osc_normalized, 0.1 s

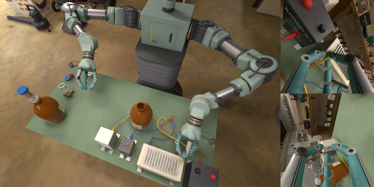R 543 -291 215, 86 24 -44, -50 37 -78, 23, tips 0 -20 147, 17 10 146, -17 10 146. L 683 275 141, 80 0 -60, 60 0 80, 9, tips 0 12 146, 12 -6 147, -12 -5 146. Base. Camera 828 139 850, -47 -20 -86, -34 94 -3

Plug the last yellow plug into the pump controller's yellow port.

[0.000, 0.000, 0.000, 0.000, 0.000, 0.000, 0.68, 0.000, 0.000, 0.000, 0.000, 0.000, 0.000, 0.000, 0.000, 0.000, -0.031, -0.002, 0.019, 0.000, 0.000, 0.000, 1.00, 0.000, 0.000, 0.000, 0.000, 0.000, 0.000, 0.000, 0.000, 0.000, 0.000, 0.000, 0.000]
